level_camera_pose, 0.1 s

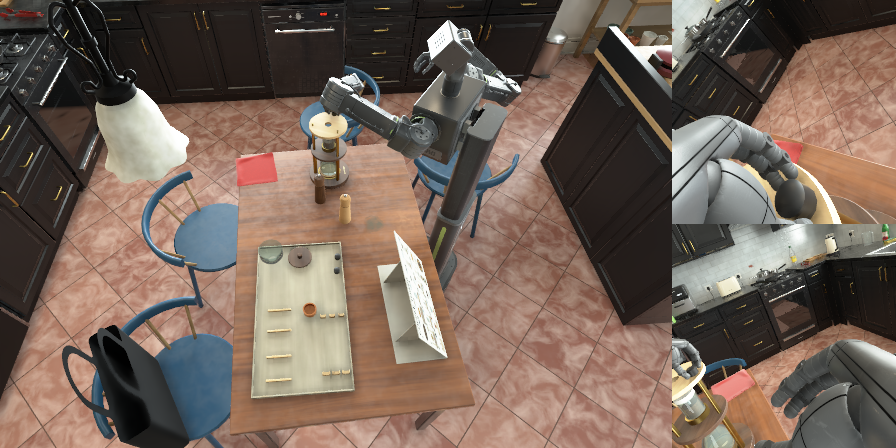R 377 1068 1619, -53 50 -68, -79 0 62, 27, tips 13 20 105, 18 59 106, 3 59 106, -11 60 102, -23 61 92. L -13 1167 1450, 1 100 0, 90 -1 -43, 29, tips 12 -18 104, 20 -61 105, 5 -60 105, -8 -34 54, -18 -34 48. Base. Camera 1516, 0 81 58, 100 0 0
R594767655447550432421500562027t500500500i500500500m500500500r500500500l500500500 L497792613501600500590499457029t500500500i500500500m500500500r500500500l500500500 B500500500

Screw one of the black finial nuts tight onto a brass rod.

Rr500499500 L497792613501600500599500514030m500501500r500500501l500500501
